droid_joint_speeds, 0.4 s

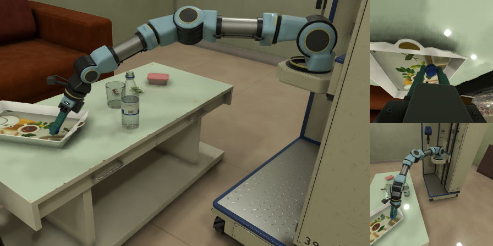R joints 60 87 53 47 -76 39 -139, 778 -694 39, 37 -32 -87, 77 63 9, 30. Torso joints 392. Camera 1264 296 630, -67 -57 -47, -67 74 6

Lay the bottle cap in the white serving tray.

[-0.02, 0.06, -0.02, -0.06, 0.00, -0.03, -0.02, 1.00, 0.000]
